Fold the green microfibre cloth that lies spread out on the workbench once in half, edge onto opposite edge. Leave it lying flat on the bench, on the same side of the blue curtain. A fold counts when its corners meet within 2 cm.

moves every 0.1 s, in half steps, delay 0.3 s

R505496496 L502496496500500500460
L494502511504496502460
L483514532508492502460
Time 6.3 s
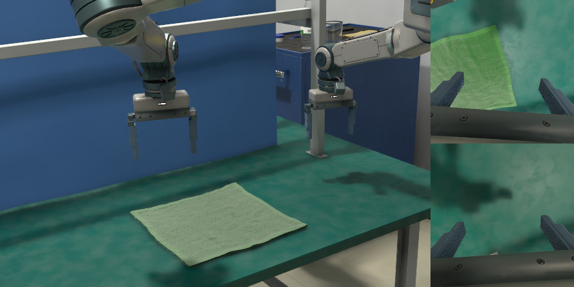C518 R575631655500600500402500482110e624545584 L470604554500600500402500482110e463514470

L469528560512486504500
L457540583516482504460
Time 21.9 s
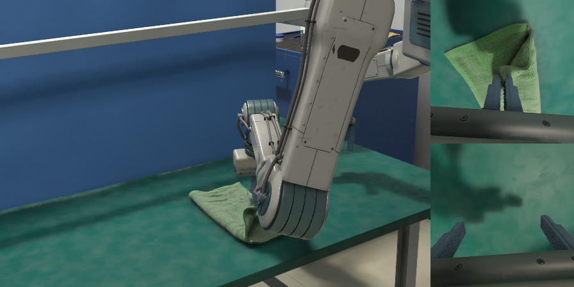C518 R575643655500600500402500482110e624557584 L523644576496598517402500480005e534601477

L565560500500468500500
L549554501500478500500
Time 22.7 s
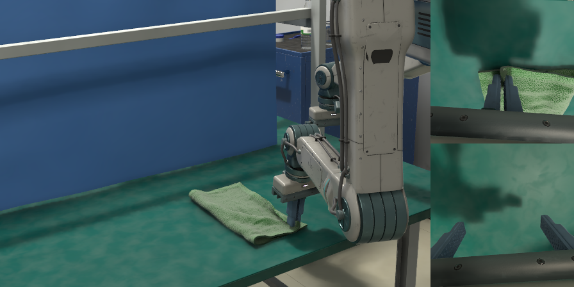C518 R576643655500600500402500482110e624557584 L541659576492599515412500453005e561605478

L513498505
L523500508500498500508
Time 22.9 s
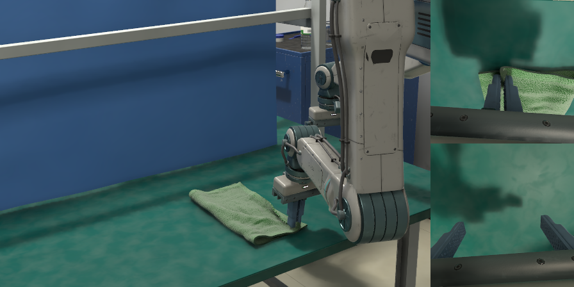C518 R576643655500600500402500482110e624557584 L541659576492598515412500453005e562605478

L523500508
hold
L506498501
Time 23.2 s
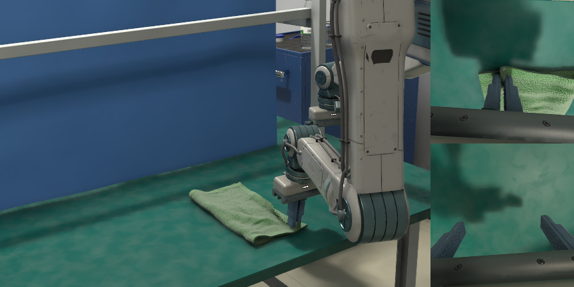C518 R576643655500600500402500482110e624557584 L541659576492599515412500453005e563605479

L502498501502500501513
L504498502
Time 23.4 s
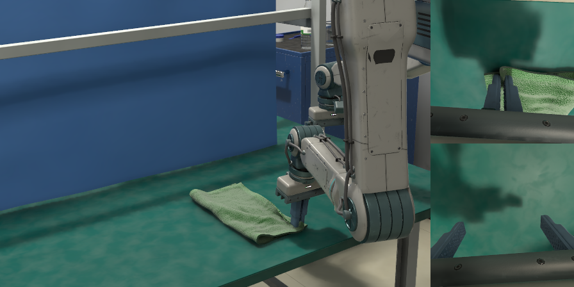C518 R576643655500600500402500482110e624557584 L543659577492599515412500453013e565605480

L508498502
L515496506
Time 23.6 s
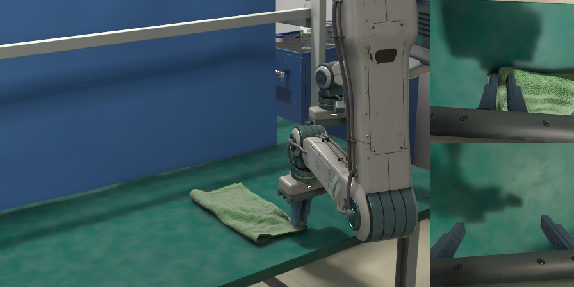C518 R576643655500600500402500482110e624557584 L544659577492599515412500452023e565605480

L522494509
L529494513
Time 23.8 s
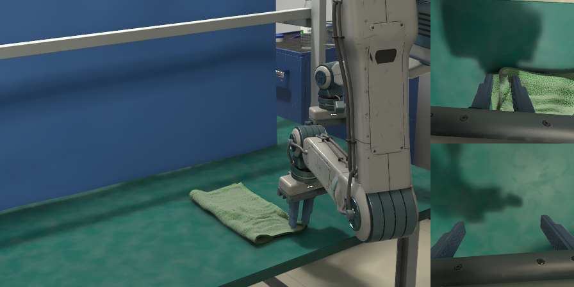C518 R576643655500600500402500482110e624557584 L544659578491598516412500453026e566605480

L531498514
L531504514
